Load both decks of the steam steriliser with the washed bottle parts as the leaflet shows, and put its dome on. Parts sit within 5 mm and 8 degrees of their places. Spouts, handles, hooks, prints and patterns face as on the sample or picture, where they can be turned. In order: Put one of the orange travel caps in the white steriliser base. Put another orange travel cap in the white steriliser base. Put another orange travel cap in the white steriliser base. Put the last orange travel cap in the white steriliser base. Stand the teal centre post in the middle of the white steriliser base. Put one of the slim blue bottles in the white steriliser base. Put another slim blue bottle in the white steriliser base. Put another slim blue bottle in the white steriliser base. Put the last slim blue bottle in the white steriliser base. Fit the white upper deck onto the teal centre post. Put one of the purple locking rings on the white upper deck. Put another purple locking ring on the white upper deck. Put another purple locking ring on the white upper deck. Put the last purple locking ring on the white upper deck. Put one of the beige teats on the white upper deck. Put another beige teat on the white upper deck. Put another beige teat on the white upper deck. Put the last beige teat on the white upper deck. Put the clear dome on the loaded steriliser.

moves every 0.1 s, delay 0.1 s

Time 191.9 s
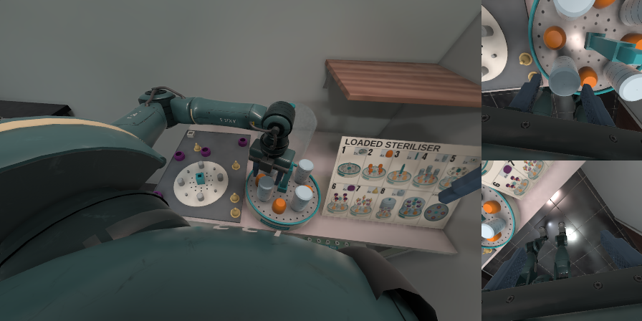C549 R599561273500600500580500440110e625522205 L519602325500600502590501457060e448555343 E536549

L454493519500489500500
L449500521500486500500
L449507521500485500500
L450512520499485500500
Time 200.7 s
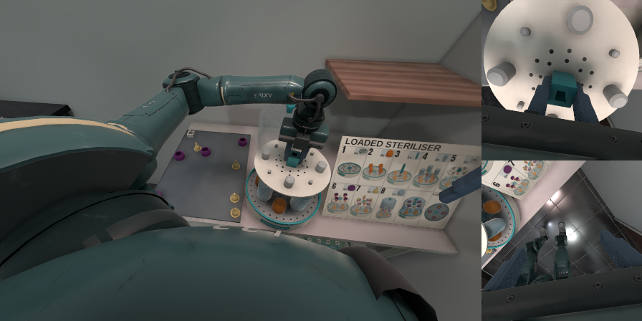C549 R599560273500600500580500440110e625522205 L540591332501600501595499469031e466546345 E536549

L500508500
L500504500
hold
L500500500
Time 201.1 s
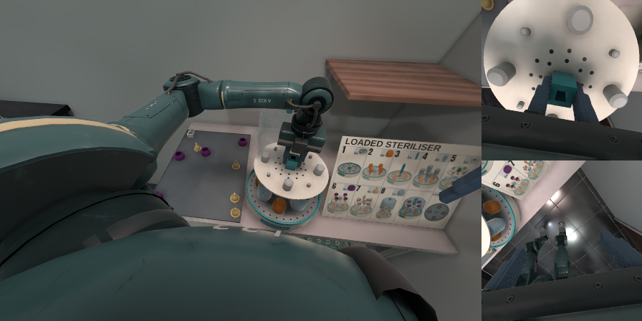C549 R599560273500600500580500440110e625522205 L540594332501600501595500470031e466548344 E536549

hold
L500501500500500499531
hold
L500501500
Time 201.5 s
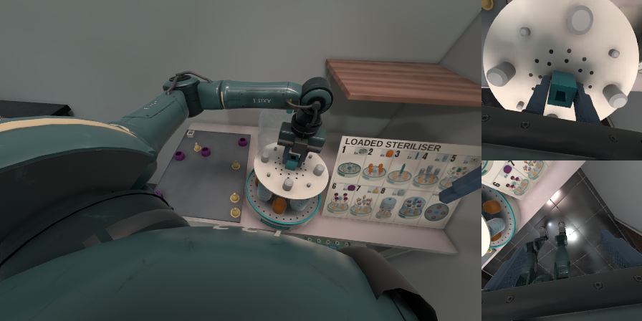C549 R599561273500600500580500440110e625522205 L540594332502600501595499470039e466548344 E536549

hold
hold
hold
L500499500
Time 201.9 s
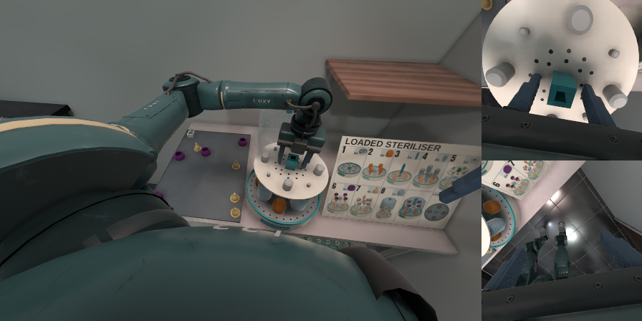C549 R599561273500600500580500440110e625522205 L540594332502600501595499470062e465548344 E536549

L500492500
L500483500
L499472501
L496465504
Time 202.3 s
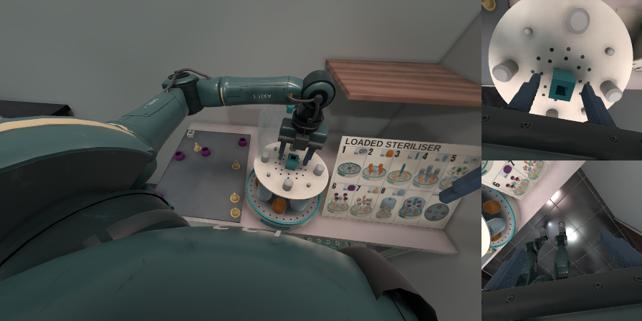C549 R599560273500600500580500440110e625522205 L540589332502600501595499470062e466546345 E536549

L484474512500499500500
L472491520500498501500
L463503527500496500500
L459510529499494500500
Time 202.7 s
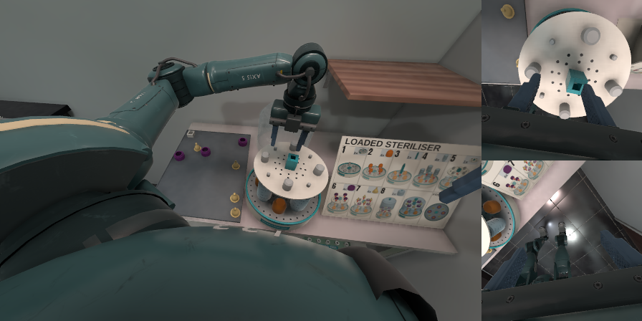C549 R599560273500600500580500440110e625522205 L531581339501600501596499472062e459542346 E536549

L458513530500492500500
L459514530500491500500
L459516530500491501500
L459518529500491501500
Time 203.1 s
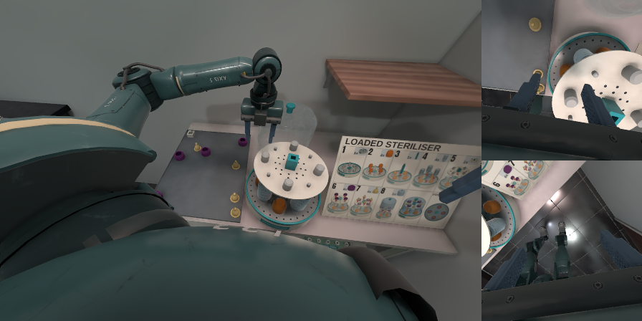C549 R599560273500600500580500440110e625522205 L513587352502600501599498484062e440544344 E536549

L460520529500491500500
L461521529500491500500
L461523528500491500500
L461525528500491500500
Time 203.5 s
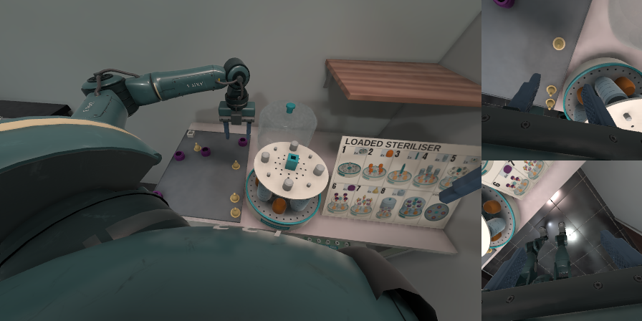C549 R599560273500600500580500440110e625522205 L495596365501600501600499497062e426545339 E536549

L463526527501491500500e481497490
L463528527501490501500e486499492
L464529526500491500500
L464531526500491500500
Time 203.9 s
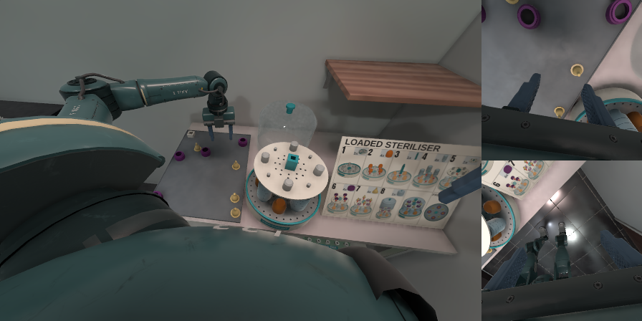C549 R599561273500600500580500440110e625522205 L478608377501600501599499512062e417545334 E536549

L465530526501492500500
L465531525501494500500
L467533523500496500500
L473534519
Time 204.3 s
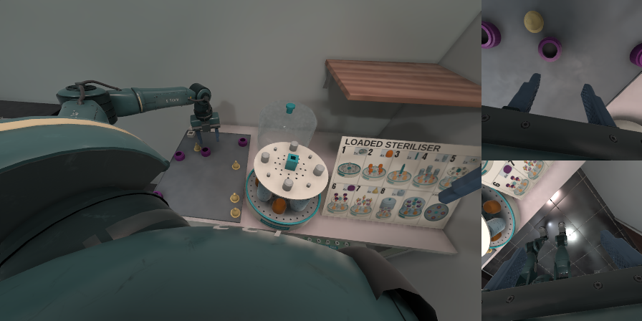C549 R599561273500600500580500440110e625522205 L463621388501600501598498522062e414548332 E536549

L482529513
L492520506
L498510502
hold
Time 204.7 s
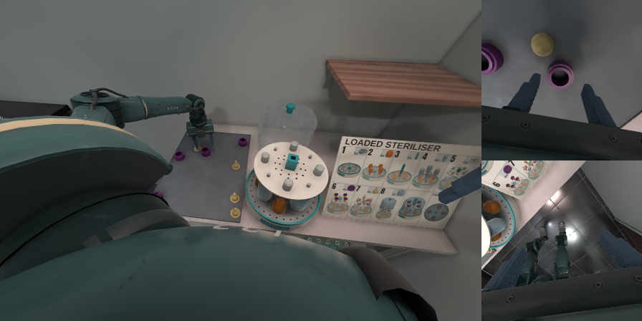C549 R599561273500600500580500440110e625522205 L456633392501600501597499523062e417552333 E536549

hold
hold
hold
L500505499500499501500
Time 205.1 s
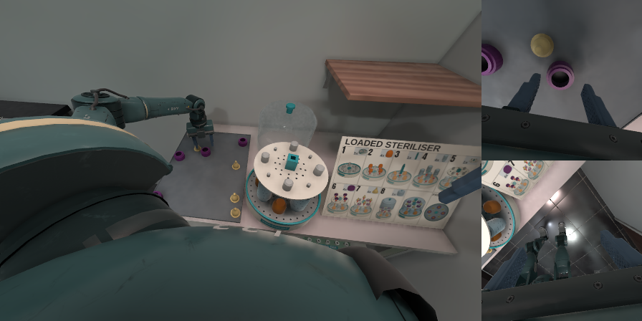C549 R599561273500600500580500440110e625522205 L456633393501600501597499523062e417552333 E536549

L499511498
L499518499
L500520500
L500518500501500500500
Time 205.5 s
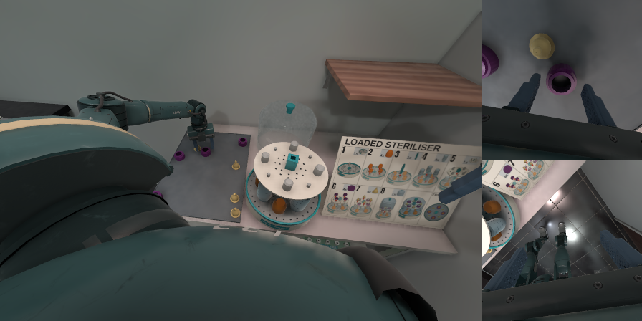C549 R599561273500600500580500440110e625522205 L456638392500600501597500524062e418554333 E536549

L500513500
L500506500
hold
hold
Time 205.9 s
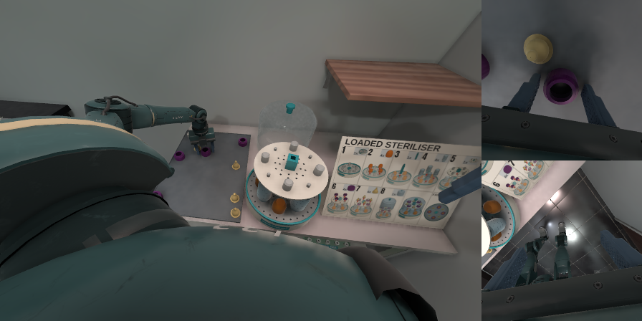C549 R599561273500600500580500440110e625522205 L456643392500600502597499524062e420556334 E536549

L500500500500500500481
hold
hold
hold
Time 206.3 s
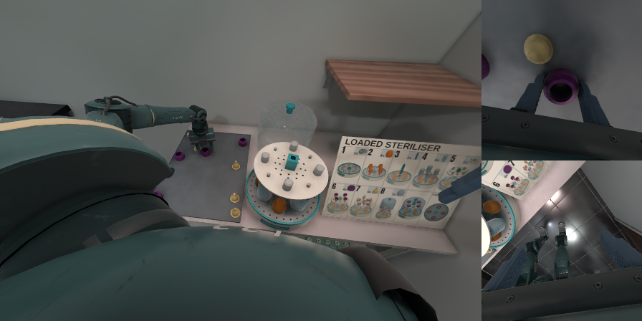C549 R599561273500600500580500440110e625522205 L456643392500600502597500524047e420557334 E536549

hold
hold
L500498500500500500495
L500492500
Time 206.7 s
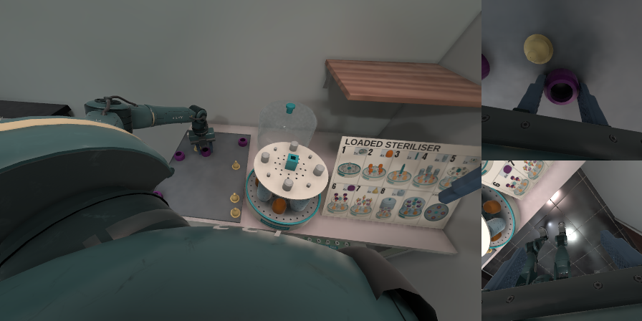C549 R599561273500600500580500440110e625522205 L456643392500600502597500524047e420557334 E536549

L502483499
L511471495500501500500
L522463491500504500500
L530462487499508500500
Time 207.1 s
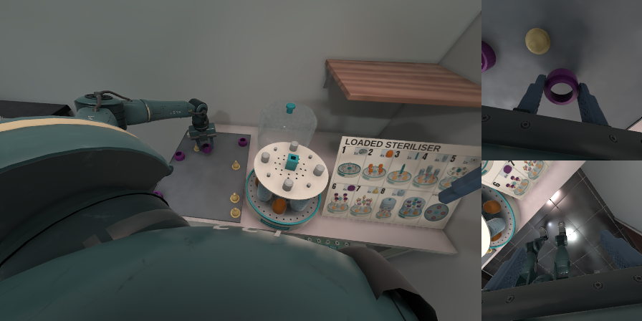C549 R599561273500600500580500440110e625522205 L459633391500600502597499522047e418553333 E536549

L535465484499511500500
L538466483500513500500e506489506
L539466483500514500500e509490507
L539467482499514500500
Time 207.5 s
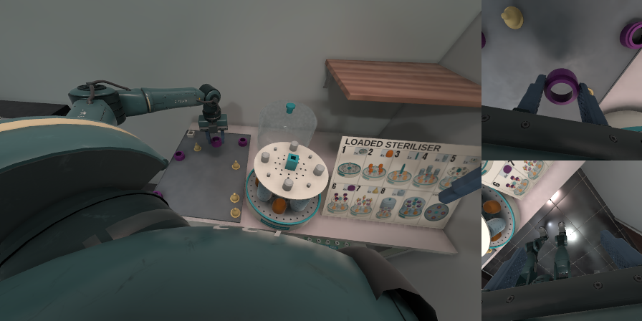C549 R599561273500600500580500440110e625522205 L475618384500600502600500505047e418549334 E536549

L539469482499514500500
L539469482500515500500
L540470482500515500500
L541472482499515500500
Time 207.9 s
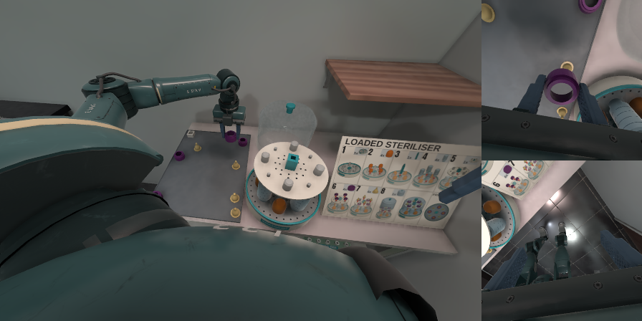C549 R599561273500600500580500440110e625522205 L492604376500600502599500483047e425546338 E536549

L542473482499515500500
L543475481500514500500
L543477480500514499500
L545478480500515499500
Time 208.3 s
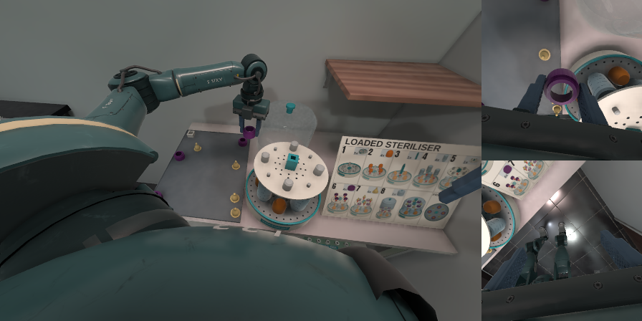C549 R599561273500600500580500440110e625522205 L510592367500600502592500462047e437545343 E536549

L545480480500514500500
L546482479500512500500
L545484479500509500500
L544488480500506500500
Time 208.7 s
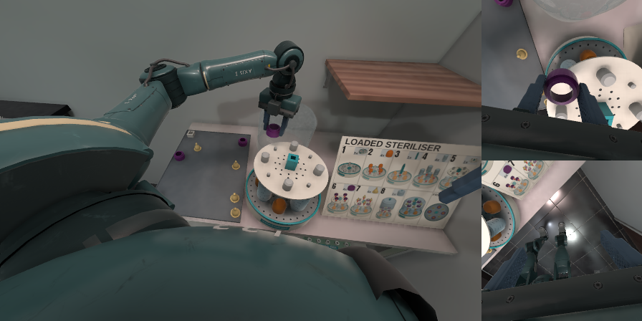C549 R599561273500600500580500440110e625522205 L530584358501600501583500444047e455542345 E536549

L540494482500503499500
L527504487
L514510494
L505508498
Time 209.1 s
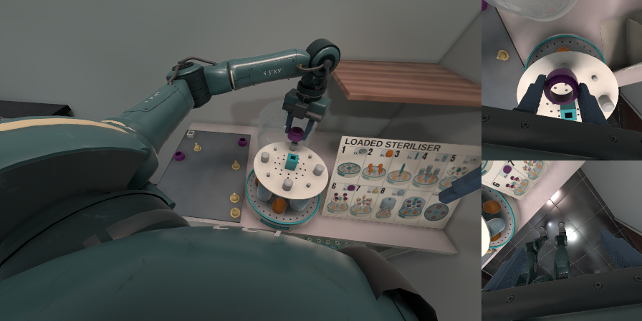C549 R599561273500600500580500440110e625522205 L545583352501600501581500441047e470541345 E536549

hold
hold
hold
L500506501499500501500
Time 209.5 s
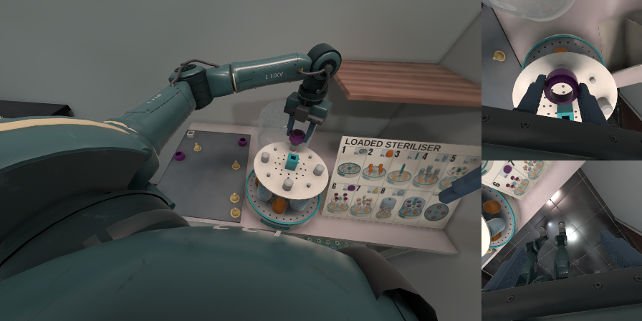C549 R599561273500600500580500440110e625522205 L546584351501600501581500441047e471542344 E536549

L501514502
L501521501499500501500
L500524500
L500521500
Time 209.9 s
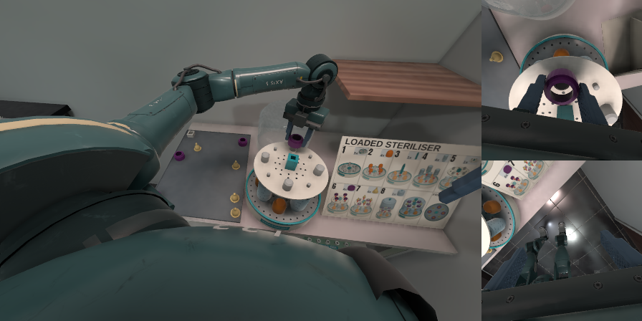C549 R599561273500600500580500440110e625522205 L546591352500600500581500441047e472544344 E536549

L500514500
L500507500
hold
hold
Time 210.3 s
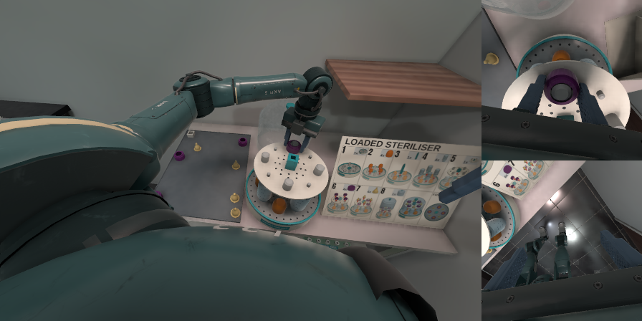C549 R599561273500600500580500440110e625522205 L546596352500600500581500441047e472547344 E536549

L500500500500500500514
hold
hold
hold
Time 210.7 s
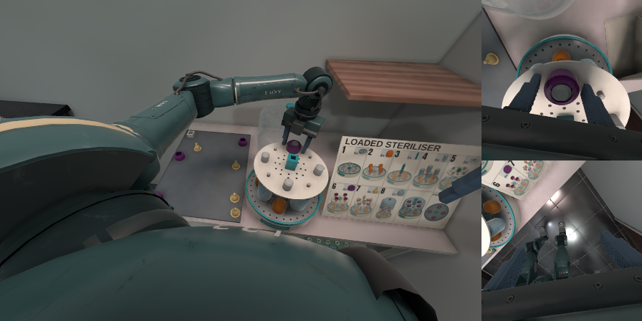C549 R599561273500600500580500440110e625522205 L546596352500600500581500441061e472547344 E536549

L500498500
L500492500
L499484500
L493476501
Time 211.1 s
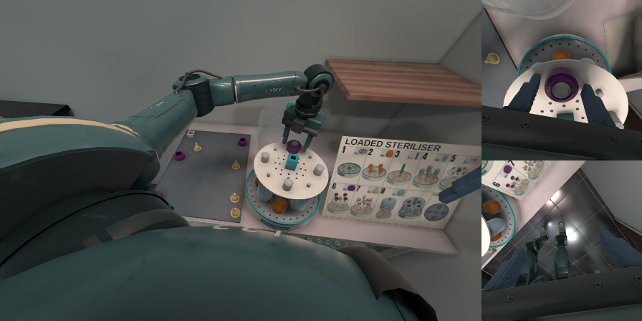C549 R599561273500600500580500440110e625522205 L546593352500600500581500441061e472547344 E536549

L484473501500499500500
L469481502500497500500
L456495503500496500500e457496504
L451507503500493500500
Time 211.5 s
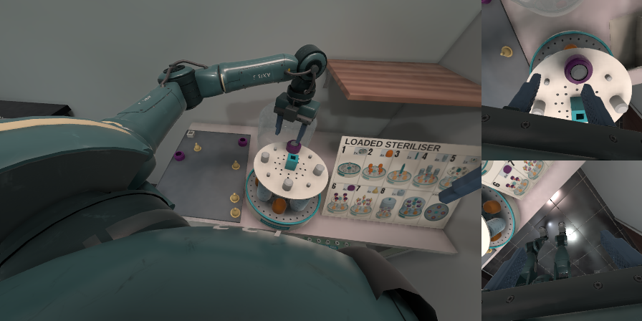C549 R599561273500600500580500440110e625522205 L536585353500600501582500443061e465543345 E536549

L449513502500491500500
L449516502499490501500
L450517502499489501500
L451518501500488500500
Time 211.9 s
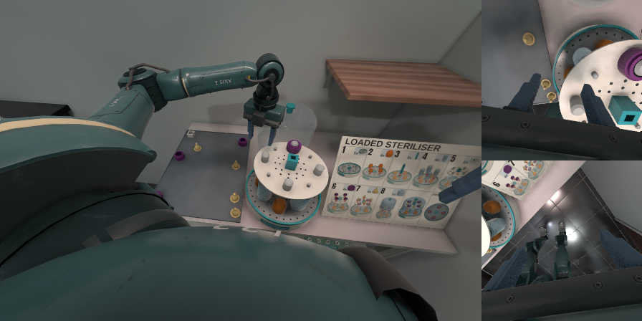C549 R599561273500600500580500440110e625522205 L514590354500600500589500455061e442544344 E536549

L450517500500488500500
L451517498500489500500
L450518497500488500500
L451517495500488501500
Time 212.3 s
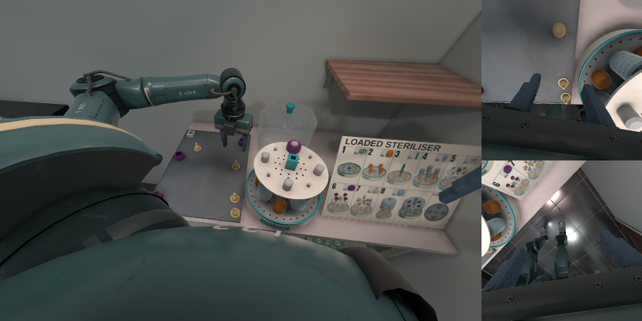C549 R599561273500600500580500440110e625522205 L492598353501600501596499472061e421545337 E536549

L452517493500489501500
L451518491500489500500
L451518489500488500500
L452518487500488500500
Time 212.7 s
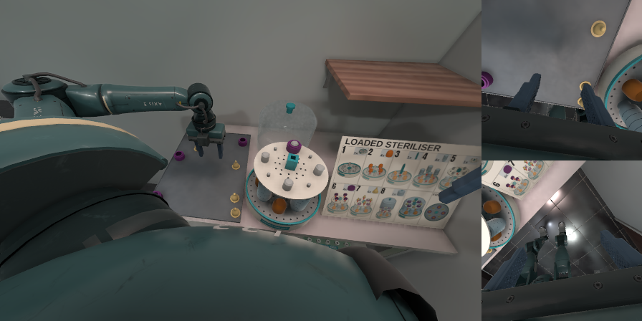C549 R599561273500600500580500440110e625522205 L470606350501600501599500489061e403541324 E536549

L453518486500489500500
L454517485500489501500
L454517483500488501500
L454517482500489500500e483482466
